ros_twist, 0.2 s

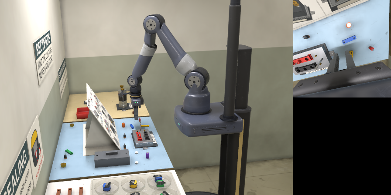R 368 -185 79, 1 0 -100, -1 -100 0, 22. Base. Camera 562 1568 771, -14 -94 -31, -99 15 -2

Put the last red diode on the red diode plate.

twist: {linear: {x: -0.071, y: -0.206, z: -0.027}, angular: {x: 0.00, y: 0.00, z: 0.00}}
gripper: {position: 0.022}
cmd_vel: {linear: {x: 0.000, y: 0.000}, angular: {z: 0.00}}
